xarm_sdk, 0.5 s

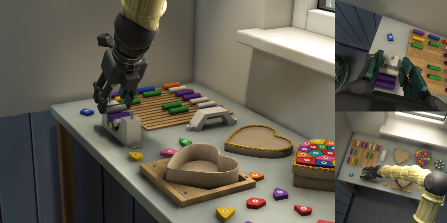R 730 -62 876, 23 53 -82, 92 -38 2, 50. Camera -123 -899 1295, 73 58 -35, 63 -78 1
arm.set_servo_cartesian([729.6, -61.7, 875.7, 178.9, -35.1, 68.0])
arm.set_gripper_position(376)

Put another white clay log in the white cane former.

arm.set_servo_cartesian([730.5, -62.7, 863.5, 179.4, -34.6, 67.4])
arm.set_gripper_position(466)
